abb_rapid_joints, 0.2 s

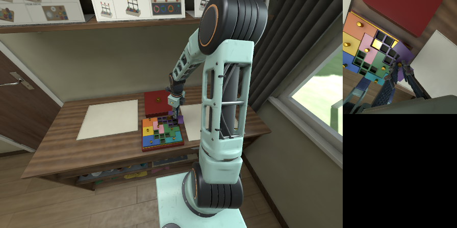R joints 11 30 14 113 -12 38 -35, 480 3 136, 1 -1 -100, 72 -70 1, 14. Torso joints 382. Base. Camera -4 121 734, 63 -12 -77, -18 -98 0
MoveAbsJ [11.3,30.4,14.4,112.8,-12.5,37.9,-34.7], vmax, fine, tool0;
g_MoveTo 13.9;
Set_torso [381.6];
Set_base [0.0,0.0,0.0];

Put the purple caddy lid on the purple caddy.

MoveAbsJ [7.3,31.7,17.2,111.8,-14.4,38.1,-36.9], vmax, fine, tool0;
g_MoveTo 0.1;
Set_base [-0.1,0.0,0.0];
